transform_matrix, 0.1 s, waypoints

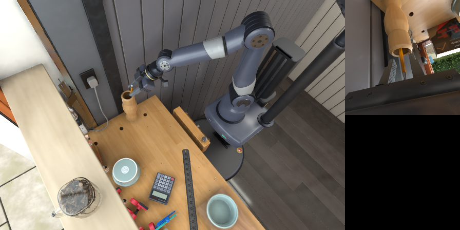R 497 -285 237, 61 -28 -74, 39 92 -3, 33. Camera 721 238 1020, -33 -35 -87, -80 59 7
matrix: -0.689 0.394 0.608 0.497 0.277 0.919 -0.281 -0.285 -0.670 -0.025 -0.742 0.237; gripper: 0.033

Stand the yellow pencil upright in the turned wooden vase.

matrix: -0.688 0.386 0.614 0.486 0.277 0.922 -0.270 -0.283 -0.671 -0.016 -0.742 0.247
